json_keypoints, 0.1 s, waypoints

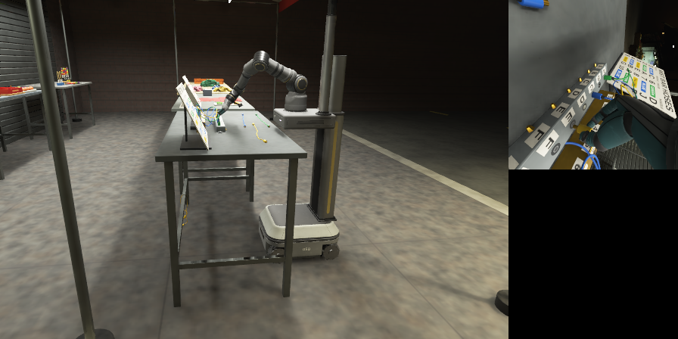R 522 -137 889, 64 -25 -72, 23 96 -13, 3, tips 15 29 104, 13 50 105, 6 38 52. Base. Camera 620 1943 1203, -15 -94 -31, -99 15 2
{"arm": {"points": [444.4, -106.9, 975.6, 519.1, -148.0, 890.4, 524.4, -126.2, 887.5], "thumb": [15.1, 28.7, 104.4], "index": [13.1, 50.1, 105.1], "middle": [5.7, 37.7, 52.4]}, "base": [0.0, 0.0, 0.000]}

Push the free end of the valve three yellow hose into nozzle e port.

{"arm": {"points": [444.3, -106.5, 970.3, 519.2, -146.9, 885.0, 524.1, -126.7, 882.3], "thumb": [15.0, 37.0, 102.0], "index": [14.8, 40.6, 102.2], "middle": [5.7, 37.8, 52.4]}, "base": [-0.1, -0.2, 0.000]}
